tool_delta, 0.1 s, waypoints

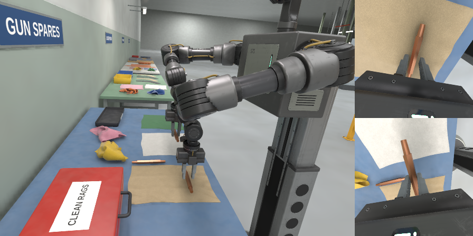R 22 419 1006, 0 100 0, 99 0 15, 18. L 85 518 796, 0 100 0, 99 0 13, 28. Base. Camera 1351, 2 32 95, 100 -7 0

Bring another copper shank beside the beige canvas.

R483503506500500498482 L493501471500500501505 B500500500
